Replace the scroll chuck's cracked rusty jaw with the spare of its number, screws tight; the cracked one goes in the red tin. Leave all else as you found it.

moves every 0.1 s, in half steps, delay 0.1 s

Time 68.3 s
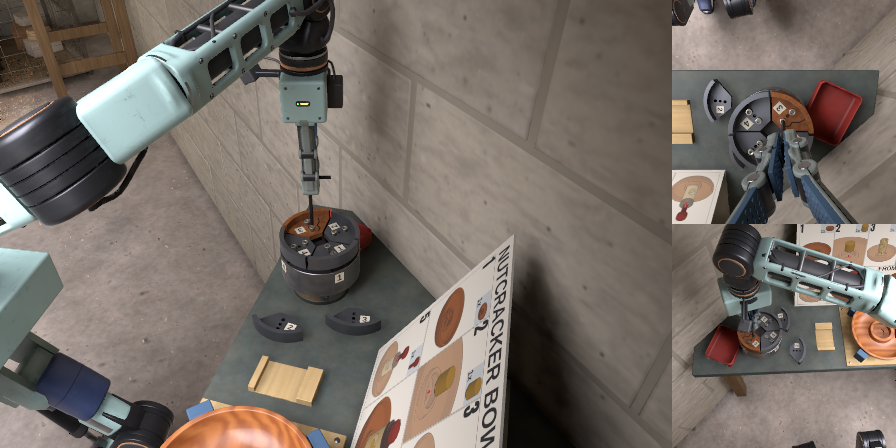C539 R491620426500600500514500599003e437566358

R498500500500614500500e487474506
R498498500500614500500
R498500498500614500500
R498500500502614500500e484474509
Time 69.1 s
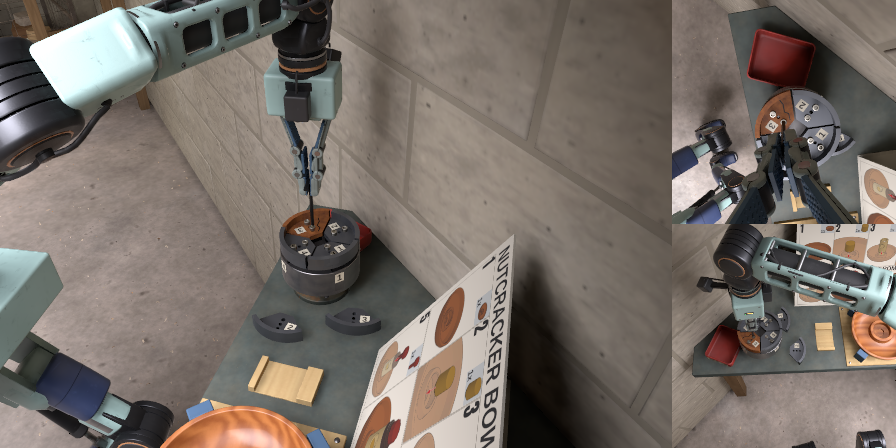C539 R490620425500600500592500460003e429552363

R500500500500612500500
R500500502500612500500e481476517
R500498502500612500500
R500498500500614500500e482478519
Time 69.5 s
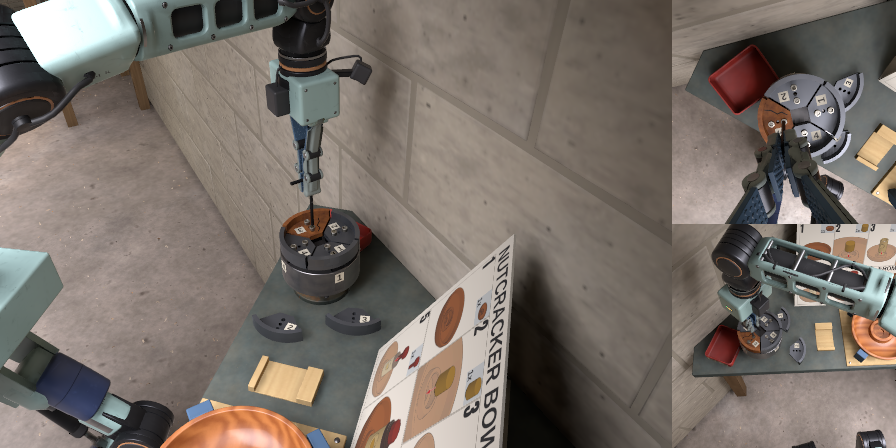C539 R490620425500600500529500404003e425547367

R500498500500614500500
R500500500502614500500
R500500502500612500500e484482520
R502500502500614500500
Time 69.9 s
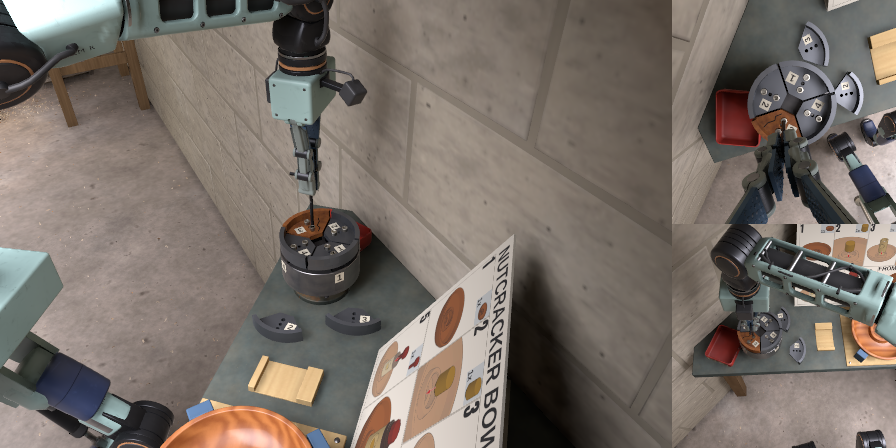C539 R490620426500600500446500416003e421543371

R502500500500614500500
R500498500500614500500e484486520
R500498500500606500500
R500502498500576500500
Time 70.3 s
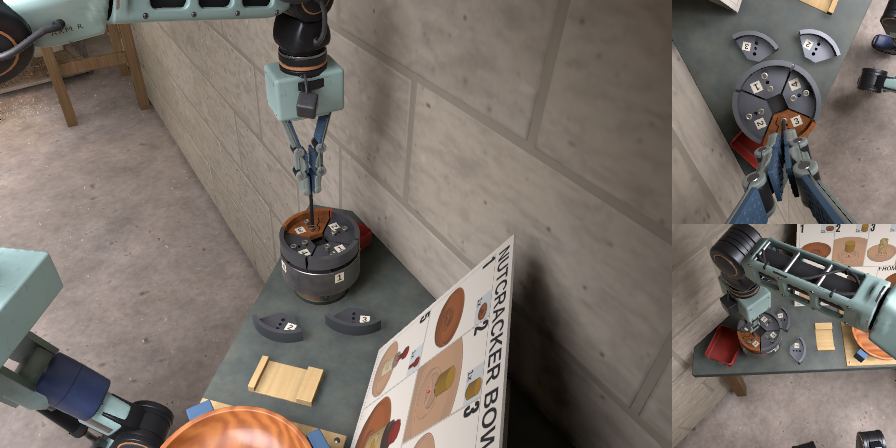C539 R490620426500600500401500485003e418540376

R500502500500538500500
R500504500500514500500
R502506500
R500508500
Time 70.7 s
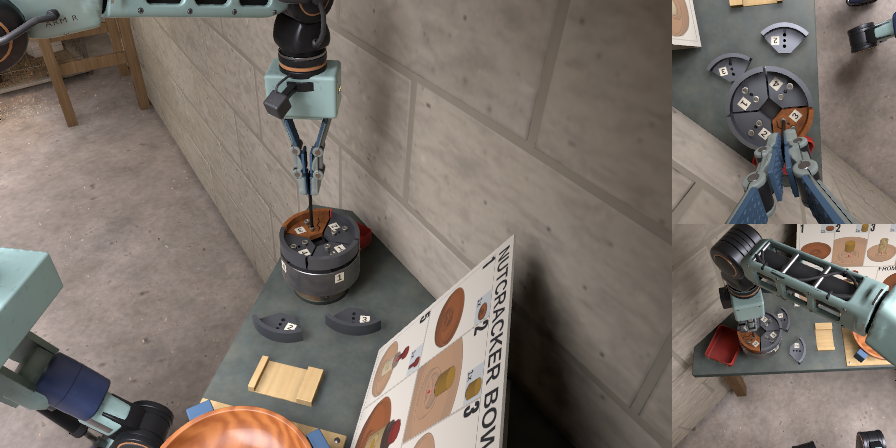C539 R490621426500600500401500513003e418539377

R500510500500500500500
hold
hold
R500502500
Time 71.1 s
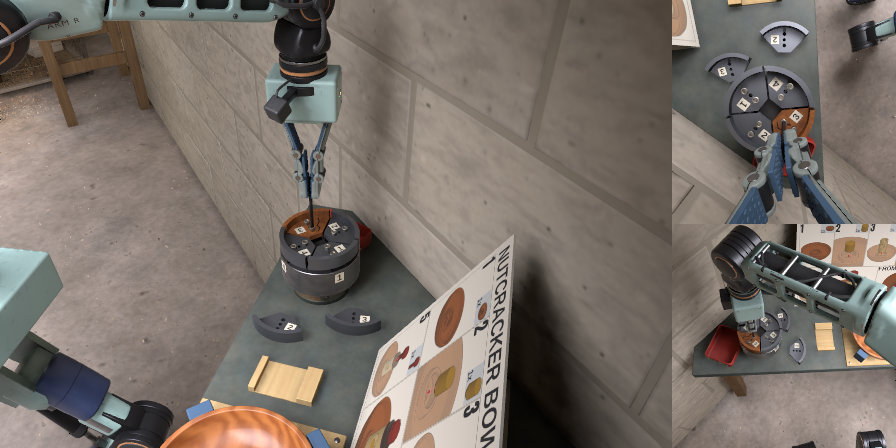C539 R490622426500600500401500513003e418539377

hold
R500502500500492500500
R500502500500452500500
R500502500500408500500e512512478
R500502500500388500500
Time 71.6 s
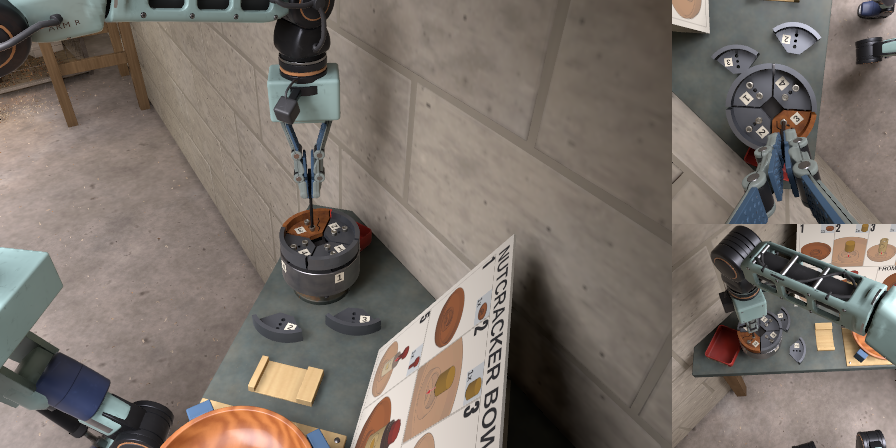C539 R490622426500600500401500488003e418540377

R500502500500382500500e516518470
R500502500500382500500
R500502498502382500500
R500502498502382500500e517520471
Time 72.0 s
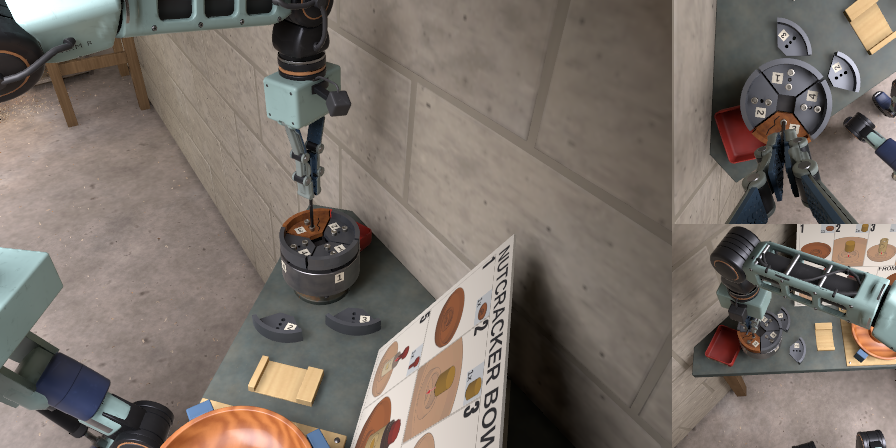C539 R490622426500600500456500410003e422544370

R500502500500382500500
R500502500500382500500e519526473
R502502500502382500500
R502502498502382500500
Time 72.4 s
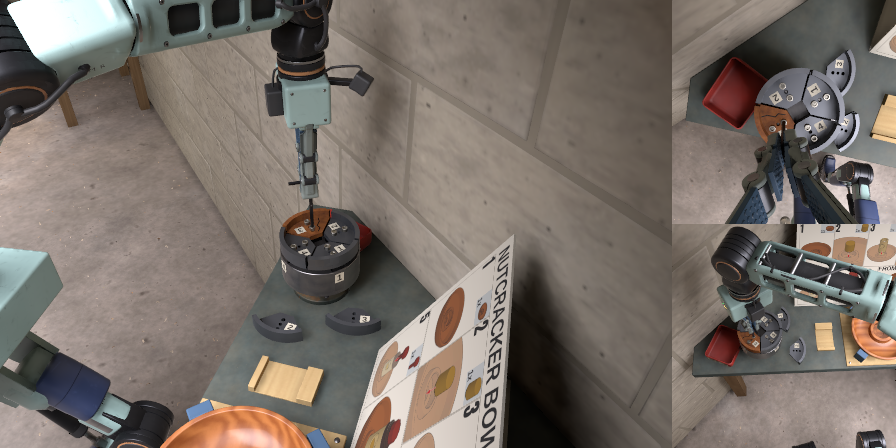C539 R490622425500600499532499405003e425548366

R502502500500384500500e520530477
R502502500500382500500
R502502500502382500500
R502502500502384500500e518530481
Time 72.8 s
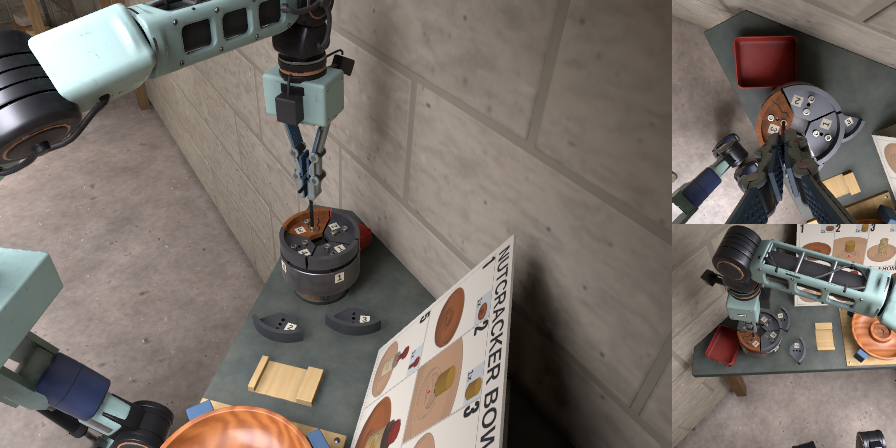C539 R490622425500600499594500465003e429554362

R502502500502384500500
R502502500500382500500e519534485
R500502502500382500500
R502502502500382500500
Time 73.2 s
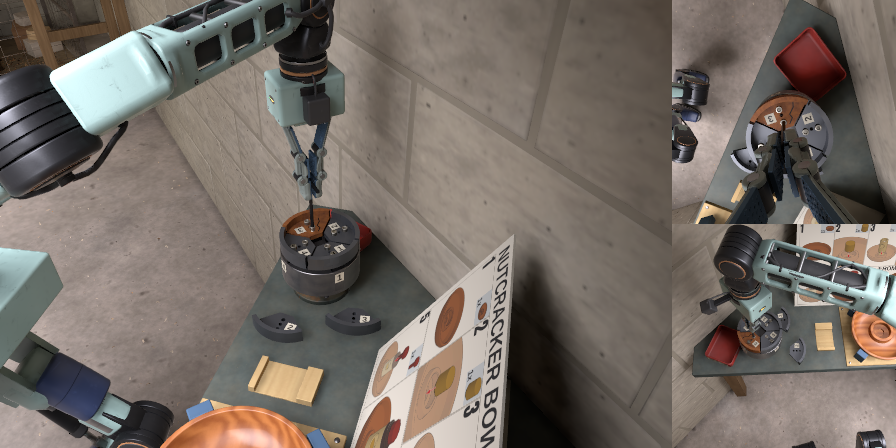C539 R491622425500600499580500560003e434561359

R502502502502384500500e518532491
R500502502502384500500
R500502502502384500500e516530493
R500502502500382500500
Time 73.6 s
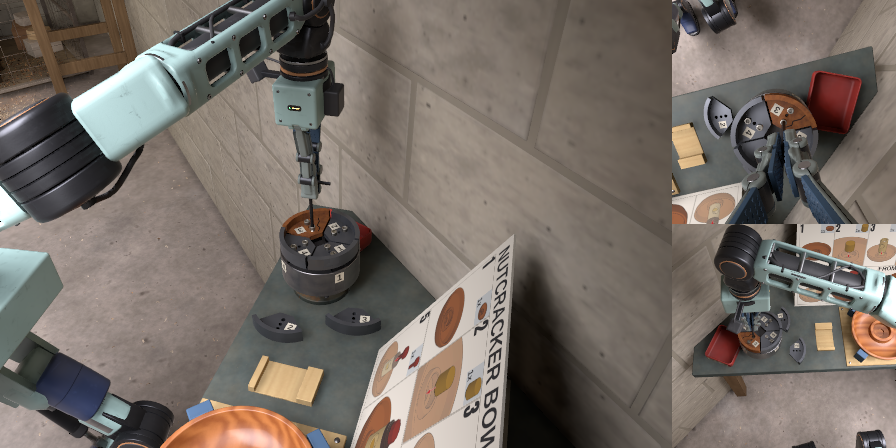C539 R491622425500600500505500600003e437567357

R500500502500392500500e514526499
R500494500500438500500
R500486500500492500500
R500486500500552500500
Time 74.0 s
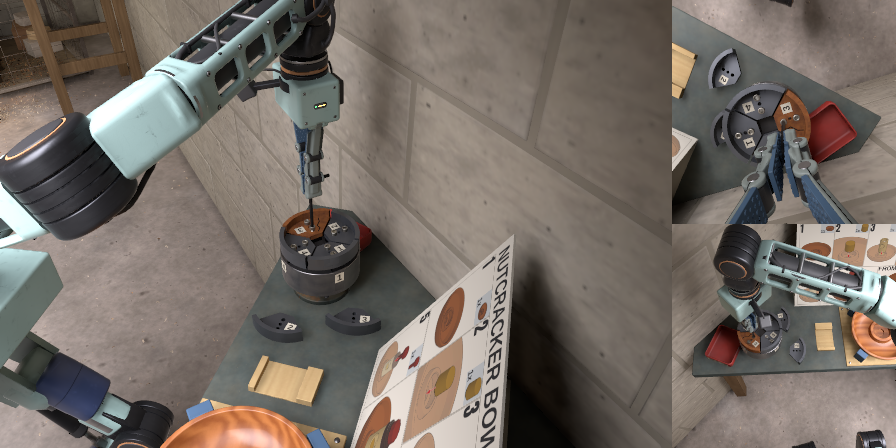C539 R491620426500600500459500591003e439570357

R500496500500594500500e489478504
R500500498500612500500
R500500498502612500500e487476502
R498498498502614500500
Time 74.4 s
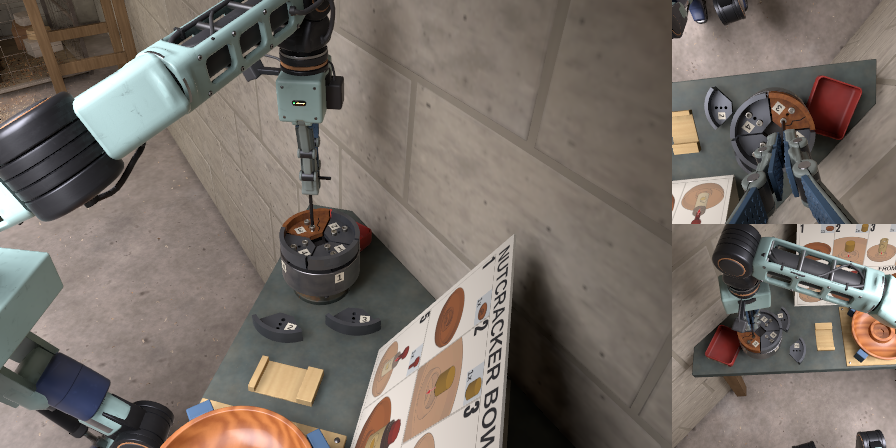C539 R491620426500600500525500597003e437566358

R498500498500614500500e487476504
R498500500500614500500
R500500500500614502500
R500498502502612500500e484474511
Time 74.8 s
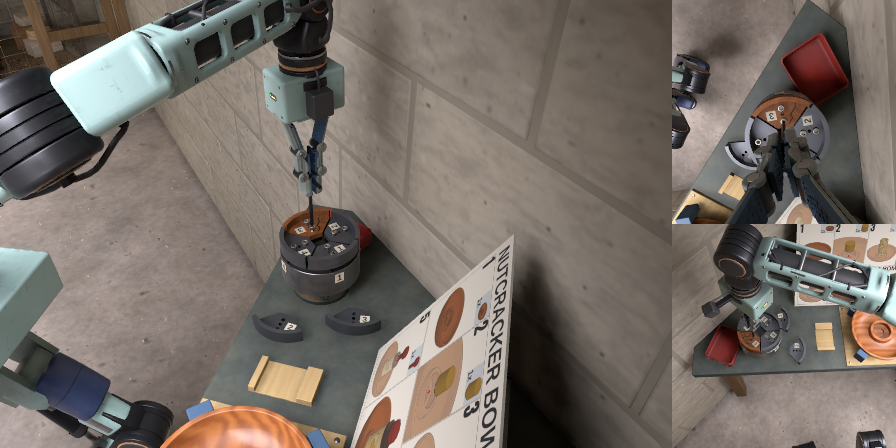C539 R490620425500600500594500534003e433558360

R498498502500614500500
R498500498500612500500e482474511
R500500500500614500500
R500500500502614500500e483474513
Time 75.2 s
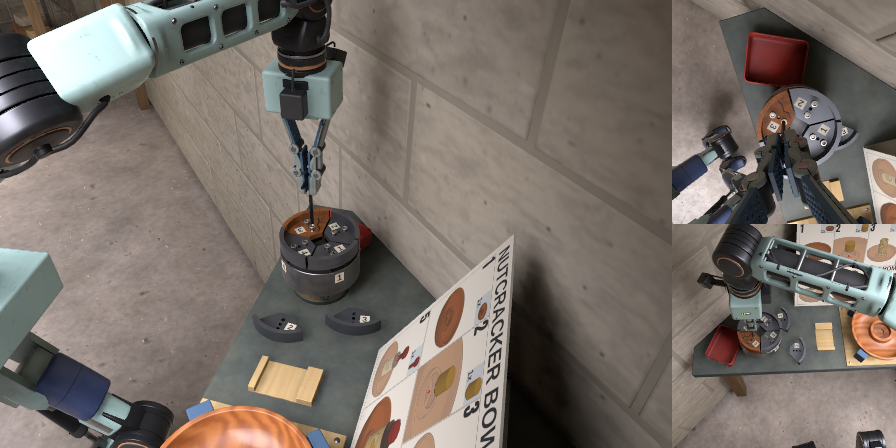C539 R490620425500600500587500451003e429553362

R500498502502614500500
R498500502500614500500e483476517
R500500502500614500500
R500500500500614500500
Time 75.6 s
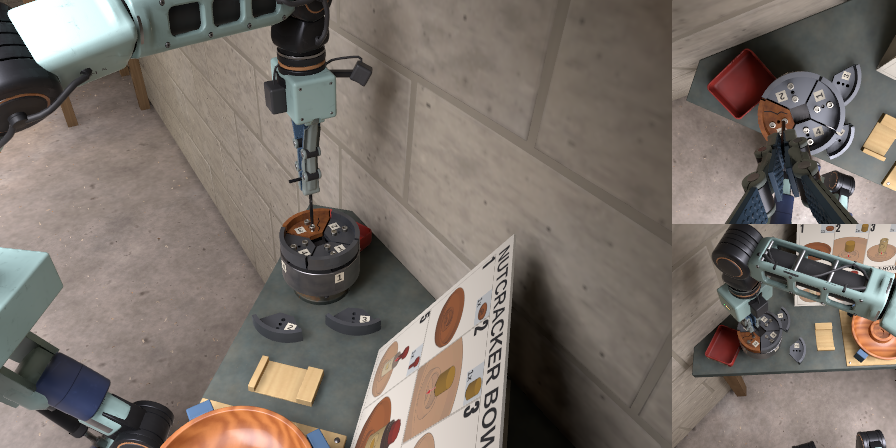C539 R490620426500600500519500402003e425547366

R500498500500614500500e484480521
R500498502500612500500
R502500500502614500500
R502500500502616500500e484482521
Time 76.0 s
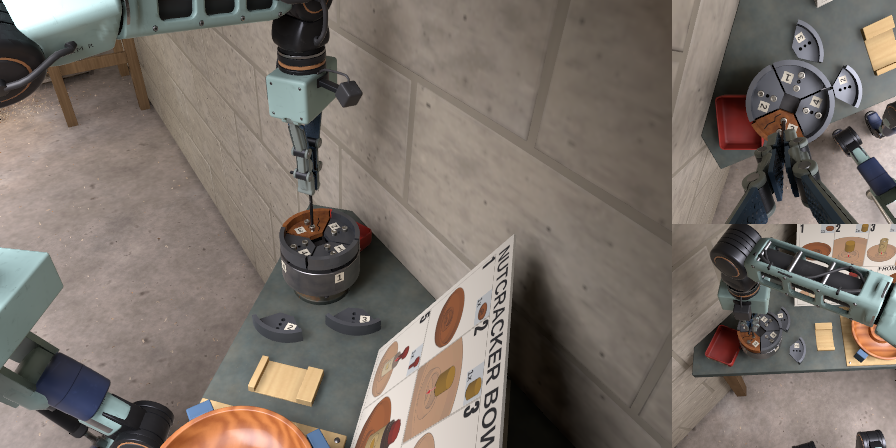C539 R490620426500600500447500415003e422544370

R500500500500614500500
R500500500500612500500e486488520
R500498500500606500500
R502500498500574500500
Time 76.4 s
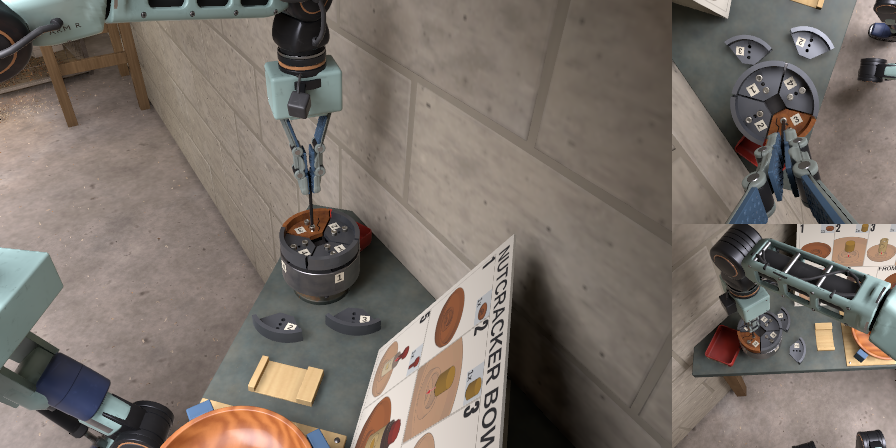C539 R490620426500600500400500495003e418540376

R502502500500538500500
R500504500500514500500
R500506500500504500500
R500508500
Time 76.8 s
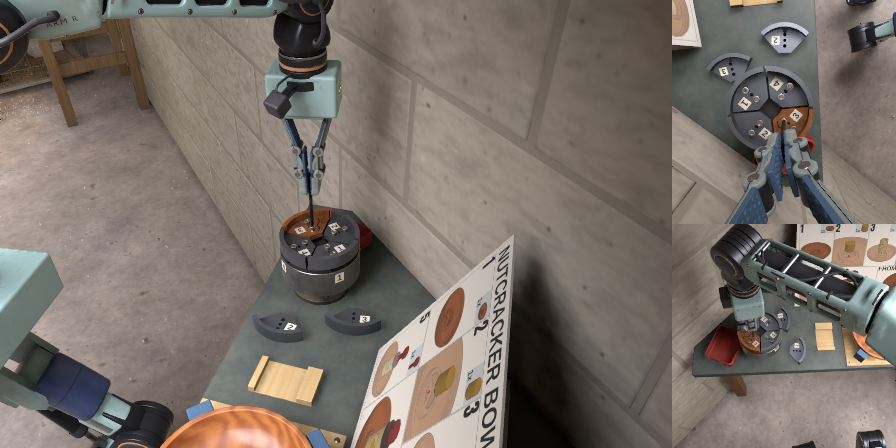C539 R490620426500600500401500513003e417539377

R500510500
hold
R500502500
R500502500
hold
R500502500500492500500
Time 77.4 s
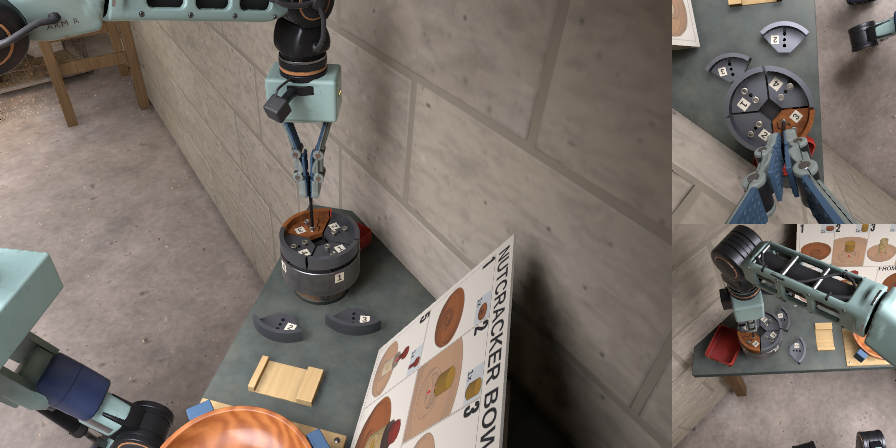C539 R490622426500600500401500513003e418540377

R500502500500450500500
R500502500500408500500e514510478
R500502500500388500500
R500502500500382500500e517518471
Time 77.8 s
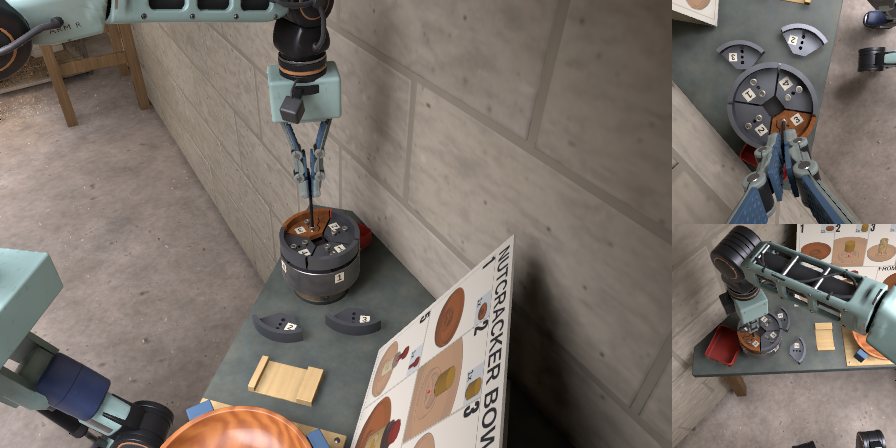C539 R490622426500600500406500467003e420541374

R500502500500382500500
R500502500502382500500
R500502498502382500500e517520471
R500502500500384500500
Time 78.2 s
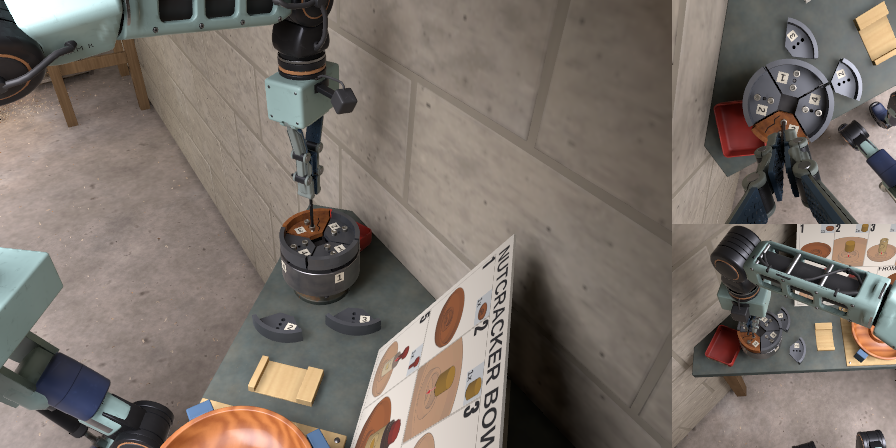C539 R490622426500600500457500410003e422544370

R500502500500384500500e519526475
R500502500500382500500
R502502498502382500500
R502502500502382500500e521530475
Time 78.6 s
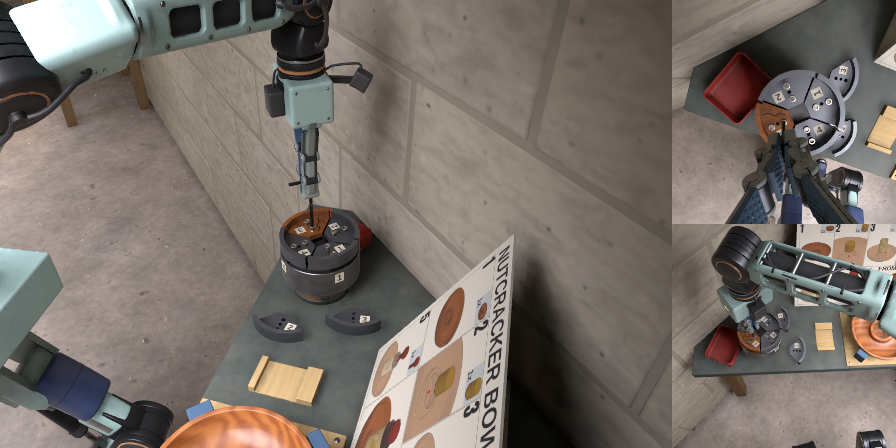C539 R490622425500600499542499409003e426549365

R502502500500384500500
R502502500500384500500e520530481
R502502500502384500500
R502502500502382500500e519532483
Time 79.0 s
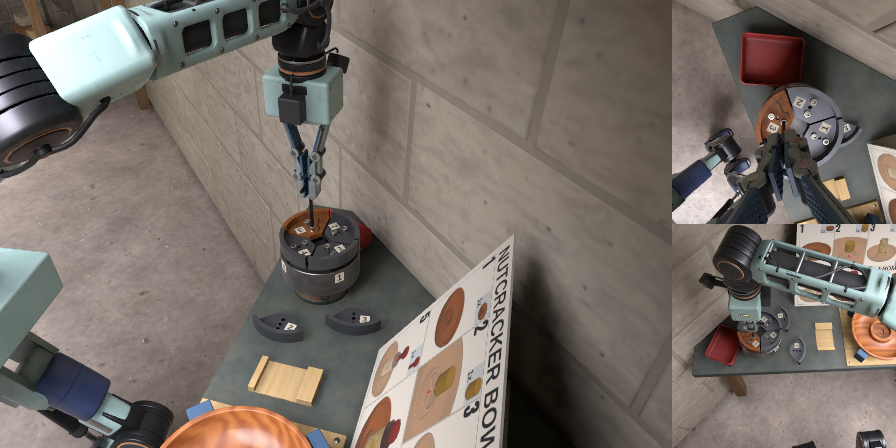C539 R490622425500600499599500487003e431557360

R502502502500384500500
R500502502500382500500e518532489
R500502502502382500500
R500502502502384500500e518532491
